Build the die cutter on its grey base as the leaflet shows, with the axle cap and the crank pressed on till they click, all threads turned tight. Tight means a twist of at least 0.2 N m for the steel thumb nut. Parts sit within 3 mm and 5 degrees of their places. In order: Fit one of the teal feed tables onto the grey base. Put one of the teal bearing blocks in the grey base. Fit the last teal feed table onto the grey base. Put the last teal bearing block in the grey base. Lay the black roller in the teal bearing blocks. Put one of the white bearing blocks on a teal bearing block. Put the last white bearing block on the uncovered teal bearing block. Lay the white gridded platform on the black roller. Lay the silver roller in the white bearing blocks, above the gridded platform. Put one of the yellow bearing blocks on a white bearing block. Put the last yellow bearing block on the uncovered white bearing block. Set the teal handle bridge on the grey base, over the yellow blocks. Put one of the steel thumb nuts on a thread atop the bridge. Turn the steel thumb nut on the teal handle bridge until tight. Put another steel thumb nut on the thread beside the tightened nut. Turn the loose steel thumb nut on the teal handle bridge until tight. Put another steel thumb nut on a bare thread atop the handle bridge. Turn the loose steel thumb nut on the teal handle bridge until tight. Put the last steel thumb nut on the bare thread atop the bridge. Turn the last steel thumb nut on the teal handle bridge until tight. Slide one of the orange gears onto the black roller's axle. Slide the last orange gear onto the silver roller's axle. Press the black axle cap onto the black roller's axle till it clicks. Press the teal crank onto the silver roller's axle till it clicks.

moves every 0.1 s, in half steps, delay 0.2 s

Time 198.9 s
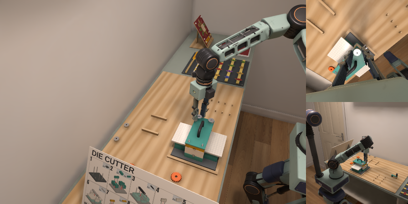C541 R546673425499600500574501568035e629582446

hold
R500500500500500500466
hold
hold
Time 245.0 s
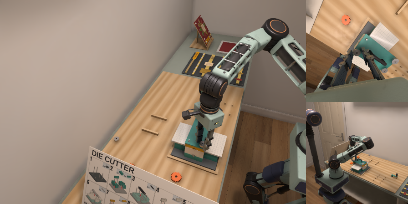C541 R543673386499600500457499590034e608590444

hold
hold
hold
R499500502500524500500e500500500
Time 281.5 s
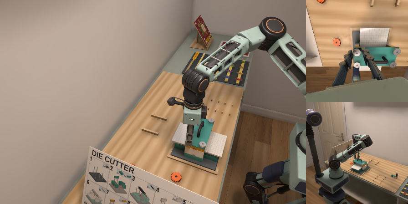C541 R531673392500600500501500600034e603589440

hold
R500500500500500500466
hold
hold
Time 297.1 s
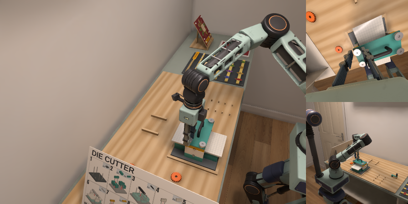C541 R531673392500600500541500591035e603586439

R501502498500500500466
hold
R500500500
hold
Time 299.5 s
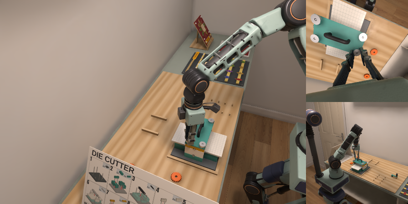C541 R531673392500600500498500400023e604560414

R498502499500604500500e495482465
R498502499500604500500
R498502499500604500500
R498502499500604500500e495488469
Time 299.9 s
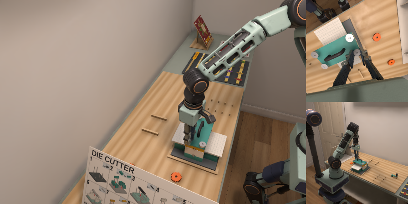C541 R531673392500600500428500431023e603555406

R500502500500602500500
R500502500500604500500
R500502500501604498500
R500502500501602498500e495494474
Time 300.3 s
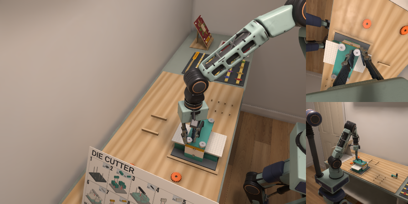C541 R531673392499600500400499502023e603552398

R500502500501602498500
R500502500500604500500
R500502500500598500500
R500502500500560500500
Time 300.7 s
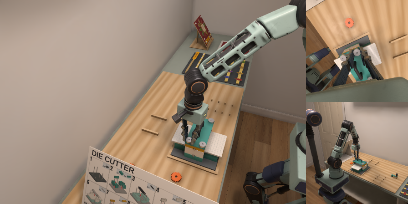C541 R531673392500600500431500572023e602551392

R500502500500520500500
hold
hold
R500502500500500500511
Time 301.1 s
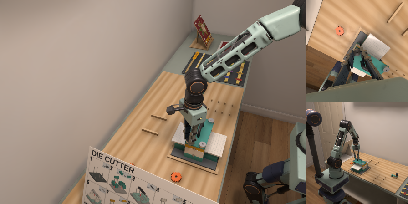C541 R531673392499600500462500592023e601550390

hold
hold
hold
R500500500500476500500
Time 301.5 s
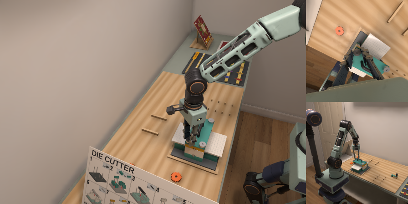C541 R531673392499600500462500592034e601550390

R500500500500434500500e503504523
R500498500500406500500
R500498500500398500500
R500500500500396500500e503510530
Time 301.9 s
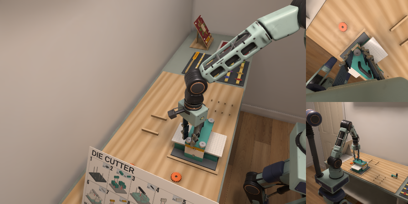C541 R531673392500600500427500569034e602551393

R500502500500394500500
R499500502500398500500
R500500500500396500500e503512534
R500500500500396500500
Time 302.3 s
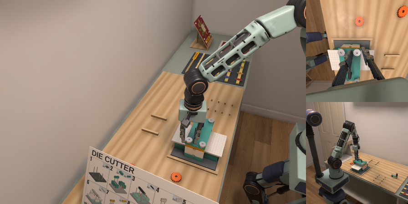C541 R531673392500600500400500497034e603553399

R502500501500398500500
R501500498500396500500e503516539
R500500500500396500500
R499500502498398499500
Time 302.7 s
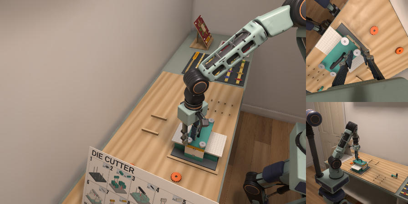C541 R531673392499600501432500427035e604556407

R500500500500398500500
R500500500500396500500e502526540
R500500500500396500500
R499500502500396500500
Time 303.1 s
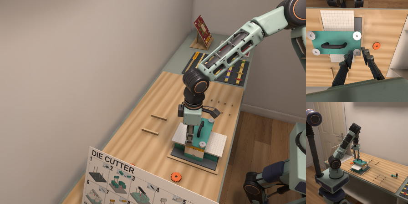C541 R531673392500600500503500400034e604560415

R500500500500396500500e500530539
R501500498500396500500
R500500500500398500500e499534537
R500500500500398500500
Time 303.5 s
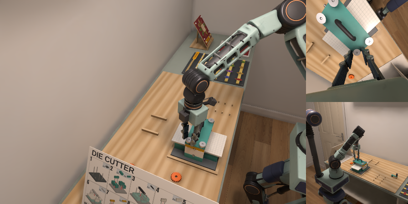C541 R531673392500600500573500432034e605567424

R499500502500398500500
R500500500500398500500e498538531
R500500500500396500500
R500502500500396500500
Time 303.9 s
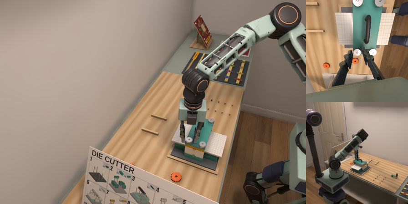C541 R531673392500600500600500503034e604575431

R500500500500396500500e496536526
R500500500500396500500
R500500500500396500500e496538523
R501500498500420500500
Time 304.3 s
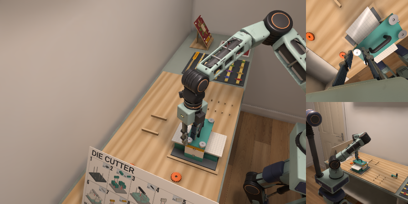C541 R531673392500600500569500573034e604582437

R500500500500462500500
R500500500502490501500
hold
R500502500500500500466
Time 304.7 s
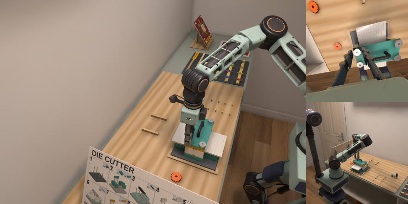C541 R531673392500600500538500593034e603586439

R500500500
hold
hold
R500500500
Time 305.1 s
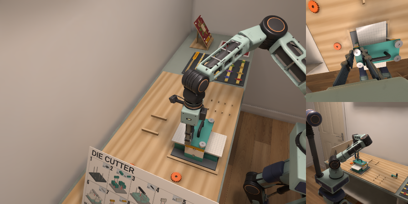C541 R531673392500600500538500593024e603586439

hold
R500500500500524500500
R500500500500564500500e502480489
R500500500500592500500
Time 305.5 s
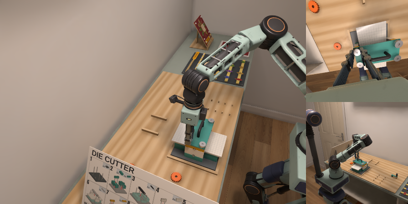C541 R531673392500600500544500590023e603585438

R500500500500602500500e503466479
R500500500500602500500
R501500498500602500500
R501500498500602500500e502466473
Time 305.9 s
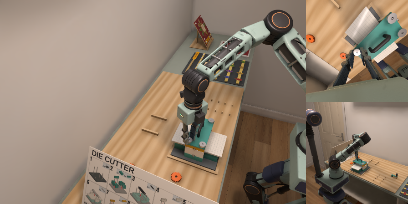C541 R531673392500600500593500538023e604578434

R499500497500604500500
R499500497500602500500
R498500499500600500500e499470469
R498502499500604500500
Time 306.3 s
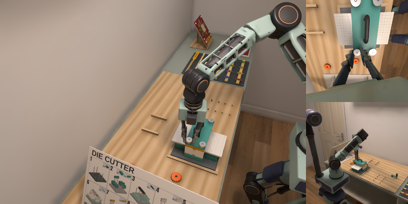C541 R531673392500600500593500463023e605570427

R498502499500602500500
R498502499500602500500e500472465
R498502499500602500500
R498502499500602500500
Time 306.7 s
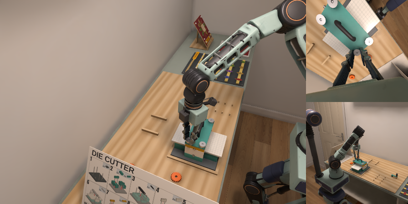C541 R531673392500600500540500408023e605563420

R498502499500602500500e495478465
R498502499500602500500
R498502499500602500500
R498502499500602500500e495484465
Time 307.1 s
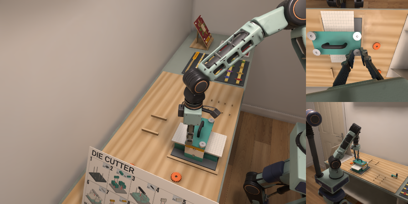C541 R531673392500600500465500406023e604558411

R498502499500600500500
R498502499500578500500
R498502499500538500500
R500502500500510500500
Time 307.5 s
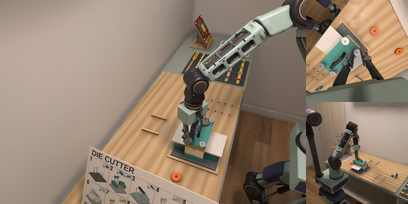C541 R531673392500600500413500451023e603555404

hold
hold
R500502500500540500500
R500502500500582500500e496494479
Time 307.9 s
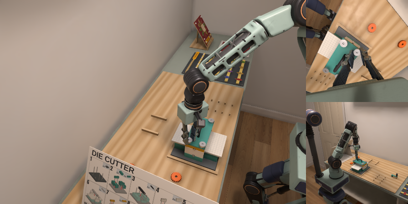C541 R531673392500600500410500456023e603554404

R500502500500592500500
R500502500500582500500
R500502500501576498500
R500502500501568498500
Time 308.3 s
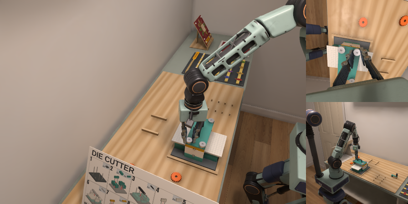C541 R531673392499600500401499515023e603552398

R500502500500542500500
hold
R500502500500506500500
hold
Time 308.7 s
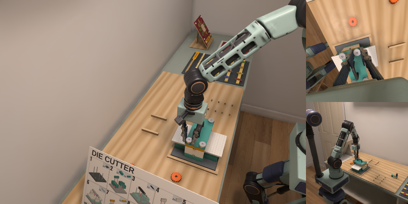C541 R531673392500600500410499544024e602552395

hold
R500502500500502500510
hold
hold
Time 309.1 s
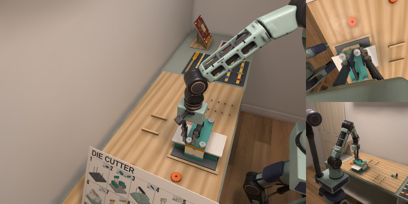C541 R531673392500600500411499545024e602552395

R500500500500502500500
R500494500
R496470500495500501500
R485452498490500506500
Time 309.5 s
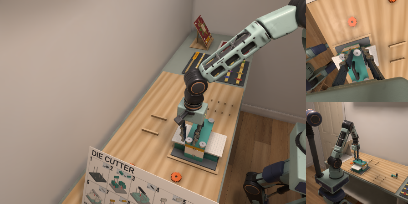C541 R531673392500600500411500546034e602552395

R451472492481498509500e497512533
R415506482472498512525e463544559
R397536481469498514500e445566570
R399546482469498517500
